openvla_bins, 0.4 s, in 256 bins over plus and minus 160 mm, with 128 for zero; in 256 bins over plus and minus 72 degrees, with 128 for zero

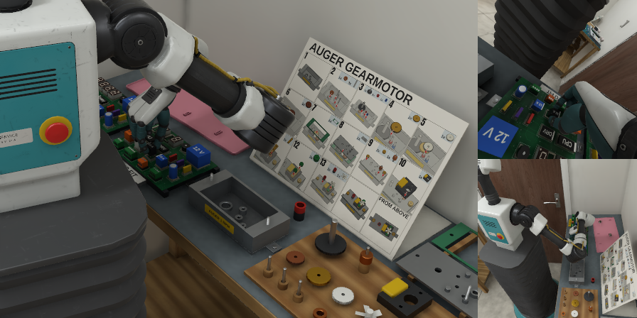R -193 -28 1729, -7 81 59, -77 33 -55, 5, tips 15 31 125, 16 58 126, 7 44 68, -10 41 60, -21 40 55. Base. Camera 1039, 6 -81 -58

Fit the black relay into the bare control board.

128 132 131 128 128 128 0 128 128 128 128 128 128 128 128 128 128 128 128 128 128 128 128 128 128
